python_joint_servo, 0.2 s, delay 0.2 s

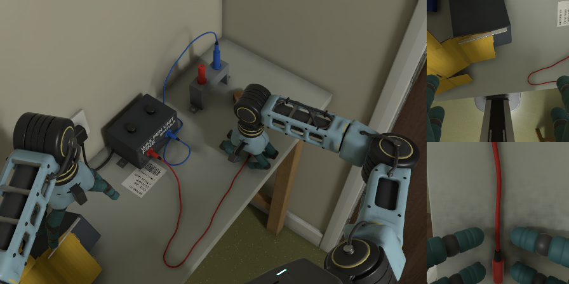R joints 52 71 -57 91 78 -86 2, 468 -429 -1, 0 0 -100, 97 25 0, 21, tips 19 -19 109, 19 18 109, -19 19 109, -19 -19 109. L joints 121 6 -101 64 -60 97 -33, 498 -1 269, 0 0 -100, 0 -100 0, 112, tips 19 66 131, 19 -66 131, -19 -66 131, -19 66 131. Torso joints 654. Base. Camera 26 138 1093, 41 -41 -82, -71 -70 0
right.servo_j([0.904, 1.241, -0.996, 1.586, 1.364, -1.508, 0.041])
right.gripper.move(0.021)
right.move_thumb(0.019, -0.019, 0.109)
right.move_index(0.019, 0.018, 0.109)
right.move_middle(-0.019, 0.019, 0.109)
right.move_ring(-0.019, -0.019, 0.109)
left.servo_j([2.105, 0.106, -1.761, 1.110, -1.040, 1.698, -0.584])
left.gripper.move(0.112)
left.move_thumb(0.019, 0.066, 0.131)
left.move_index(0.019, -0.066, 0.131)
left.move_middle(-0.019, -0.066, 0.131)
left.move_ring(-0.019, 0.066, 0.131)
torso.move(0.654)
base.move(0.000, 0.000, 0.000)

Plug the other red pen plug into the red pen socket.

right.servo_j([0.888, 1.231, -1.002, 1.569, 1.355, -1.483, 0.034])
right.move_thumb(0.019, -0.018, 0.109)
left.servo_j([2.103, 0.101, -1.762, 1.101, -1.040, 1.699, -0.587])
